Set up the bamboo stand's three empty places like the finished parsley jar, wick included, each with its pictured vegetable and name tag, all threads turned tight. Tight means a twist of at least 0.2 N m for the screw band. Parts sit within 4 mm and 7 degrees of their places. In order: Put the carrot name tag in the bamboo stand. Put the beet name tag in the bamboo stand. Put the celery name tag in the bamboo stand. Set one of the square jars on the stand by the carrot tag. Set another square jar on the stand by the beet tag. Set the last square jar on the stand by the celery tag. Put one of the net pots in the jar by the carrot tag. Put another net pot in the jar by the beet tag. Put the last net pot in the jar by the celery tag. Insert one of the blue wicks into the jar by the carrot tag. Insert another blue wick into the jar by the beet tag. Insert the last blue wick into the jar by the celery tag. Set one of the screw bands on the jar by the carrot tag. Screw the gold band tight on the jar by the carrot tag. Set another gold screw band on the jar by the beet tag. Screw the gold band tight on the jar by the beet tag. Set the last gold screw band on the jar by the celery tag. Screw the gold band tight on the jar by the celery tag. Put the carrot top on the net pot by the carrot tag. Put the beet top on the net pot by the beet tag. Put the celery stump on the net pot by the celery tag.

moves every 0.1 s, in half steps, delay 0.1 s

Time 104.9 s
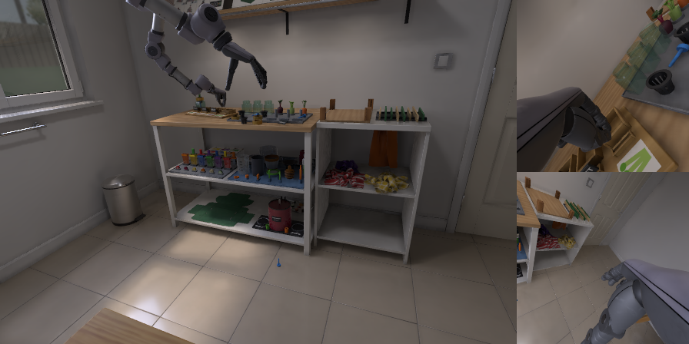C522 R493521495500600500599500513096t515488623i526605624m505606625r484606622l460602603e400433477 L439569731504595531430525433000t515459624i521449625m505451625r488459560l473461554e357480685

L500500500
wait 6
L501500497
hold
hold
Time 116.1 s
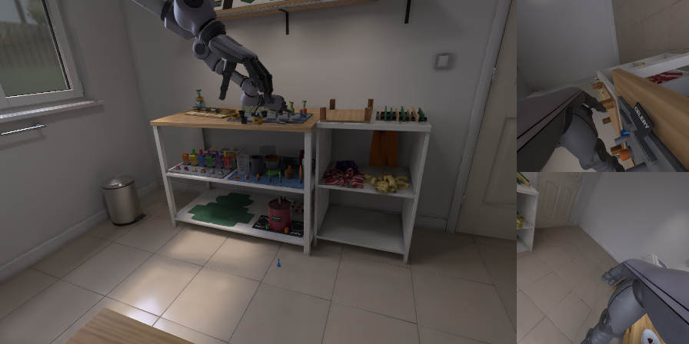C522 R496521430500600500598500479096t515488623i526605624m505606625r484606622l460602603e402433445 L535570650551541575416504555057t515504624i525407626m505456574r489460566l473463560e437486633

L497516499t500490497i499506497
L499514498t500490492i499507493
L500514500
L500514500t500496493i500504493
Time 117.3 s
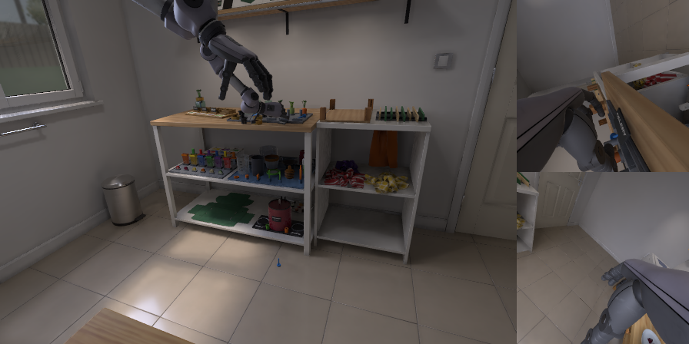C522 R496521430500600500598500479096t515488623i526605624m505606625r484606622l460602603e402433445 L534579650552540576417504555029t515484612i524423614m505456572r489460563l473462557e446488629

Lt500499499m500500497r500500497l500500498
Li500501499m500500497l500500498
Lt500504499i500496499m500500505r500500505l500500504
Ll500500504
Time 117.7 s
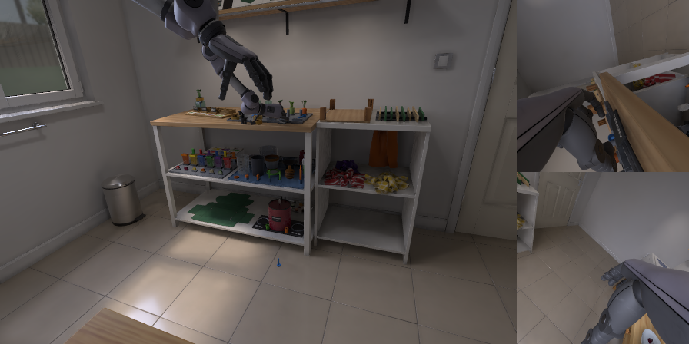C522 R496521430500600500598500479096t515488623i526605624m505606625r484606622l460602603e402433445 L534580650552540576416504555027t515482612i523424613m505457568r489460560l473462555e449488628

Li500497499
hold
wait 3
L499502503
hold
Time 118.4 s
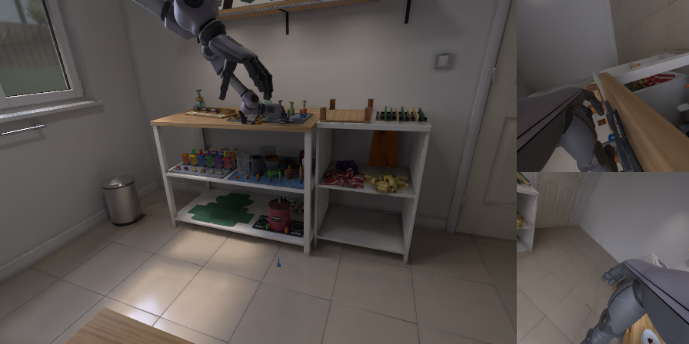C522 R496521430500600500598500479096t515488623i526605624m505606625r484606622l460602603e402433445 L534580650552540576416504555033t515486611i524421612m505457574r489460566l473462559e449488628

hold
hold
L499510498
L501522497498500501500
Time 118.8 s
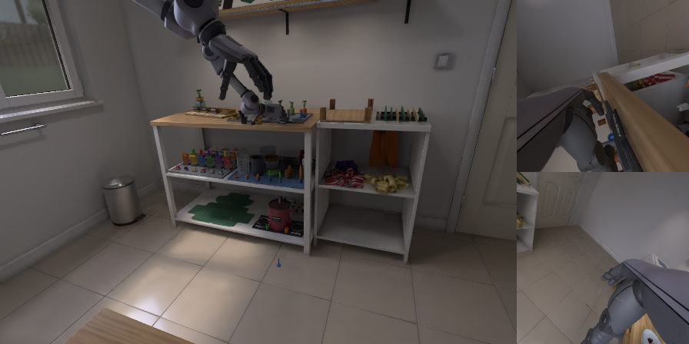C522 R496521430500600500598500479096t515488623i526605624m505606625r484606622l460602603e402433445 L534581650552540576416504555033t515486611i524421612m505457574r489460566l473462559e450488628

L503528496
L502524499
L499514498
Lt500499498i500502498
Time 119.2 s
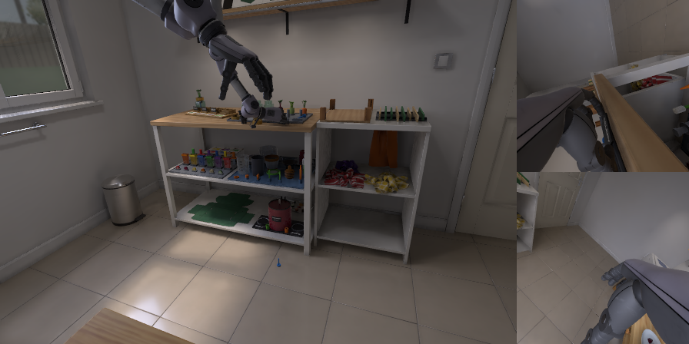C522 R496521430500600500598500479096t515488623i526605624m505606625r484606622l460602603e402433445 L534586650552541575417505555033t515486611i524421612m505457574r489460566l473462559e458489625

L500502500t500495497i500505497
L501502502i500505498
Lt500496499i500501500
L501500502t500499501i500501500m500500499
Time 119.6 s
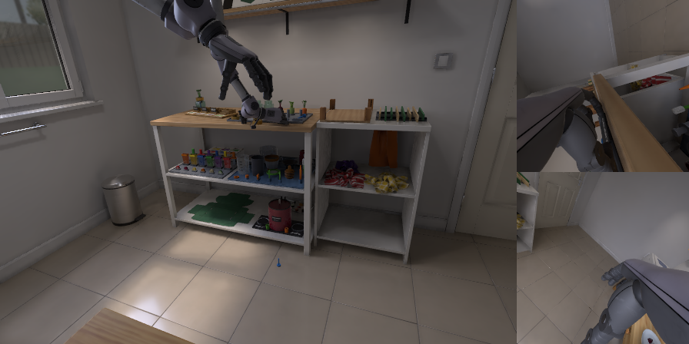C522 R496521430500600500598500479096t515488623i526605624m505606625r484606622l460602603e402433445 L534586650552541575417504555028t515483609i524424610m505457574r489460566l473462559e460489625

Lt501497500i500503499m500500497r500500497l500500498
hold
Lt501496499i500504499m500500497r500500497l500500497
Lt501495499i500505499m500500497r500500497
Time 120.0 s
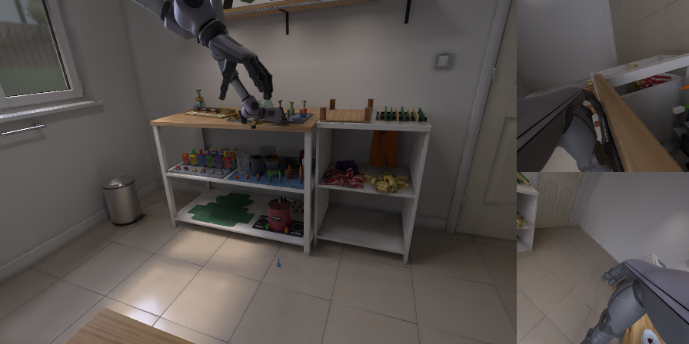C522 R496521430500600500598500479096t515488623i526605624m505606625r484606622l460602603e402433445 L534586650552541575417504555028t515483609i524424609m505456571r489460563l473462557e460489625

Lm500500497l500500498
Lm500500497r500500497l500500498
Lm500500497r500499497l500500498
L500498500
L500486500m500499498l500499498
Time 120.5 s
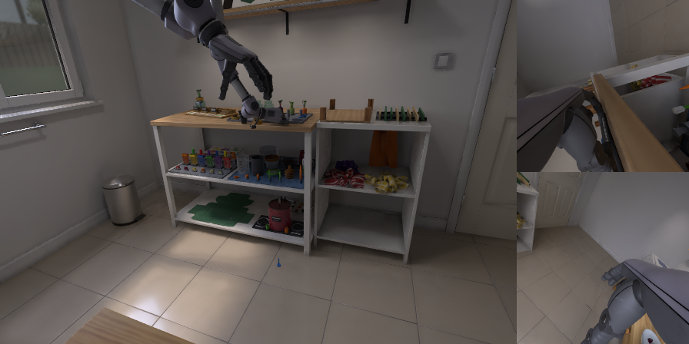C522 R496521430500600500598500479096t515488623i526605624m505606625r484606622l460602603e402433445 L534586650552541575417505555027t515483609i523425609m505456567r489459559l473462554e460489625

L500474500m500499498r500499499
L498464501
L500464500
L500476500
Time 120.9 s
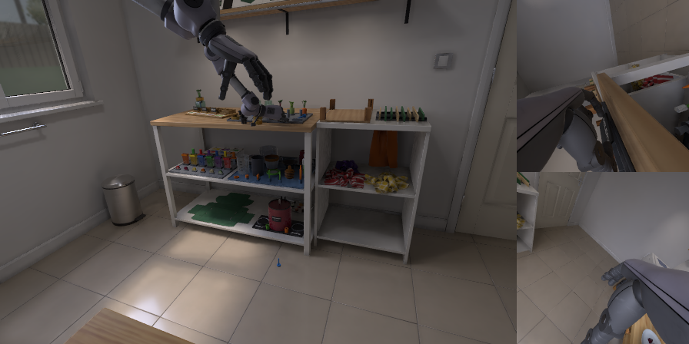C522 R496521430500600500598500479096t515488623i526605624m505606625r484606622l460602603e402433445 L534582650551541575416504555027t515483609i523425610m505455565r488458558l473461552e450488628

hold
hold
hold
hold
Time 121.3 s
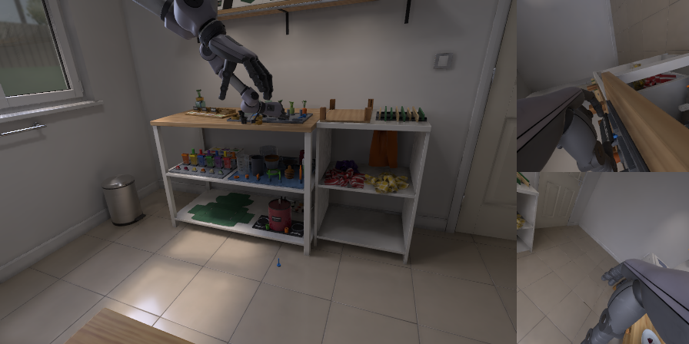C522 R496521430500600500598500479096t515488623i526605624m505606625r484606622l460602603e402433445 L534579650552541575416504555027t516483609i523425610m505455564r488458558l473461552e446488629

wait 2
L488492511498506501500
L471480522496512502500
L448464535493518504500
L437450534491524505500
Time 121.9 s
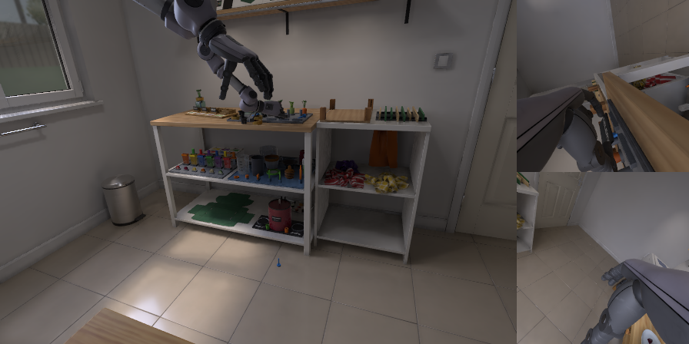C522 R496521430500600500598500479096t515488623i526605624m505606625r484606622l460602603e402433445 L531577652554542573419504558027t516483609i523425610m505455564r488458558l473461552e441487632

L431438528490528507500
L435434517490526507500
L449442506492522506500
L464456500494516505500
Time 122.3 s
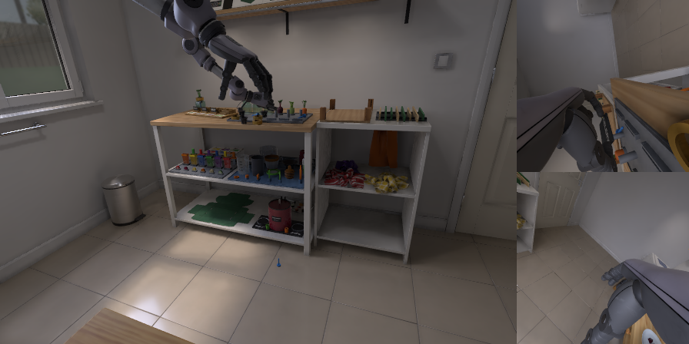C522 R496521430500600500598500479096t515488623i526605624m505606625r484606622l460602603e402433445 L518565657563550559430505571027t516483609i523425610m505455564r488458558l473461552e420477646

L482474500
hold
L502500499
hold
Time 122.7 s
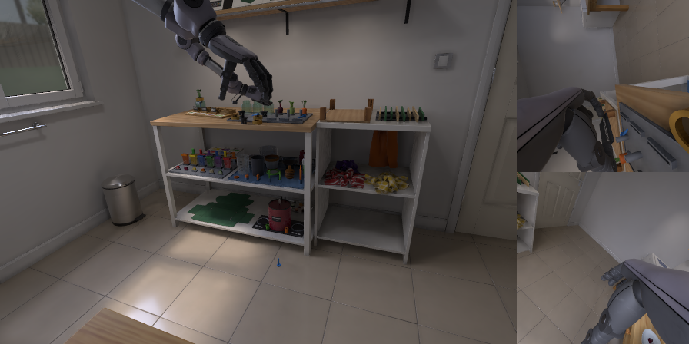C522 R496521430500600500598500479096t515488623i526605624m505606625r484606622l460602603e402433445 L514560657566553553435505576027t516483609i523425610m505455564r488458558l473461552e413472650

hold
L499500498501504502500
L497500495503508505500
L495498491505514509500
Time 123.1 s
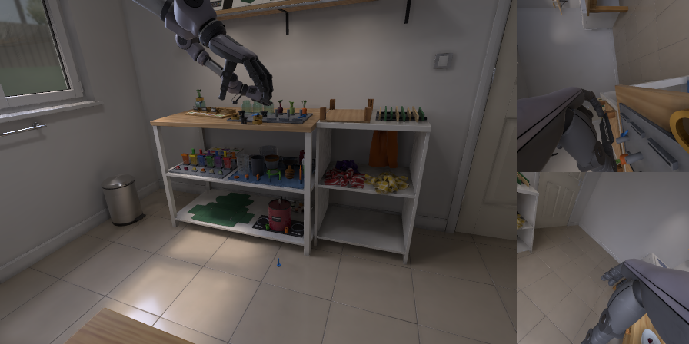C522 R496521430500600500598500479096t515488623i526605624m505606625r484606622l460602603e402433445 L513560656567554552437504577027t516483609i523425610m505455564r488458558l473461552e413471651

L495498491506520512500
L495498489508524516500e497486529
L493496486511528517500e497484533
L490494485513532521500
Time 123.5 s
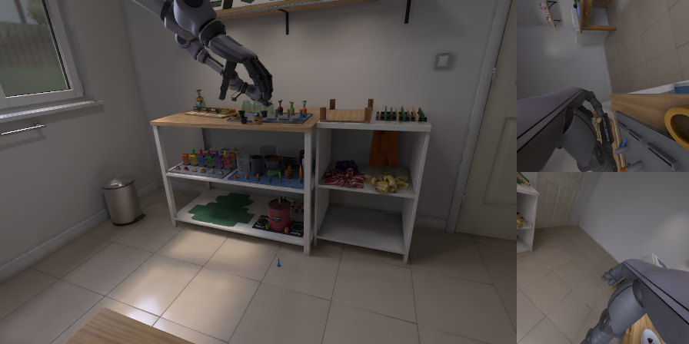C522 R496521430500600500598500478096t515488623i526605624m505606625r484606622l460602603e402433445 L512560654568557545448494585027t516483609i523425610m505455564r488458558l473461552e412470653

L486496485520540526500
L480496488530548532500
L478494493537554533500
L474494497544556534500
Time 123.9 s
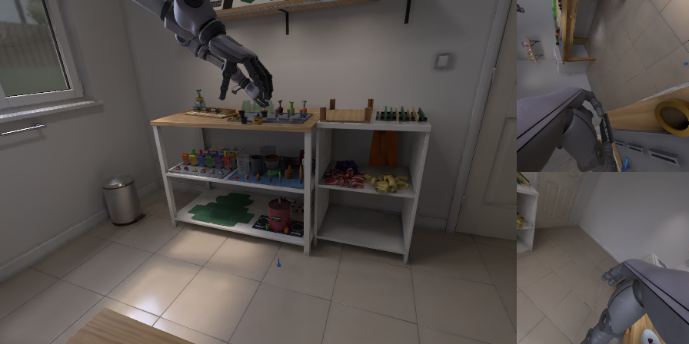C522 R496521430500600500598500479096t515488623i526605624m505606625r484606622l460602603e402432445 L509559650568564535479471593027t516483609i523425610m505455564r488458558l473461552e411467658

L473492505552560532500
L470488511561566527500
L469482518569570521500
L468478525569566512500
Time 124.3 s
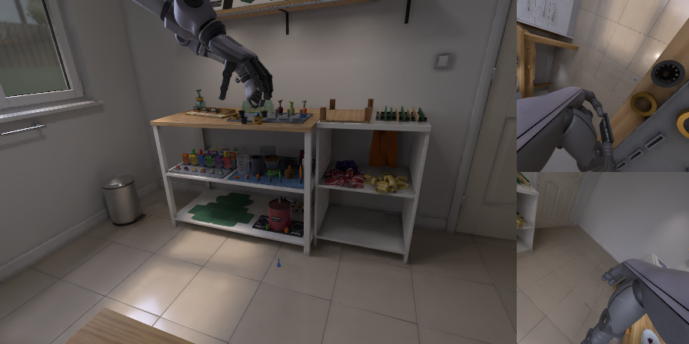C522 R496521430500600500598500479096t515488623i526605624m505606625r484606622l460602603e402432445 L503557652570565530527438573027t516483609i523425610m505455564r488458558l473461552e411467659

L468476530563558504500
L472472534555548499500t500495499l500499500
L477470534546540494500
L481470530537534493500
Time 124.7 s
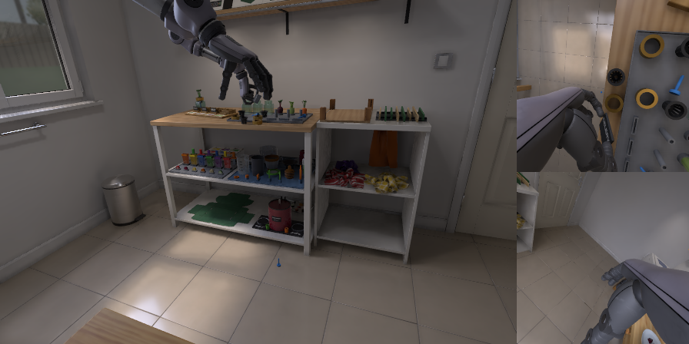C522 R496521430500600500598500479096t515488623i526605624m505606625r484606622l460602603e402432445 L497550659581554525550416520027t515482609i523425610m505455564r488458558l472461552e403463651

L484474526526524494500
L489480519517516494500
L494488510509508495500
hold
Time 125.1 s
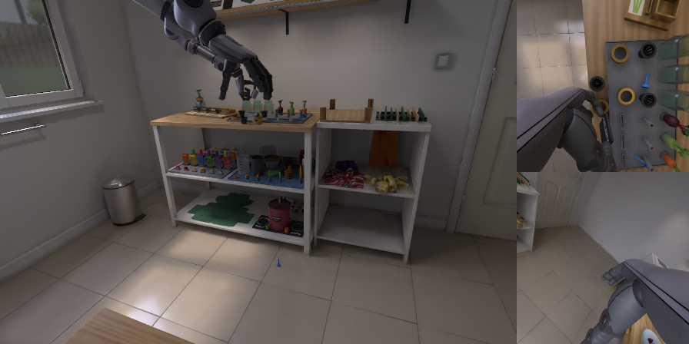C522 R496521430500600500598500479096t515488623i526605624m505606625r484606622l460602603e402432445 L495546663585548521548412502027t515482609i523425610m505455564r488458558l472461552e400460653

hold
hold
B501501504
B504504513
B508508525
